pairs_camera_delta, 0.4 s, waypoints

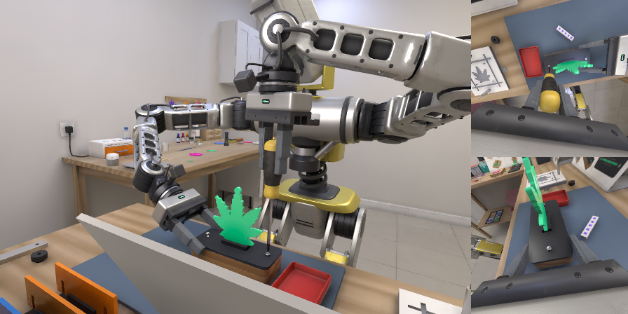R -51 170 563, 73 60 -34, -51 14 -85, 76. L 65 13 469, -4 98 18, -57 -17 80, 29. Base. Camera 314, 3 -98 -18

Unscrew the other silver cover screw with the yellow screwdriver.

R: position x=+0 y=+0 z=+0 rotation rx=-0.2 ry=-0.1 rz=-0.3 grip=-10 | L: position x=-1 y=+10 z=+2 rotation rx=+0.9 ry=-29.9 rz=-5.3 grip=-10 | base forward=+0 left=+0 turn_left=+0.0
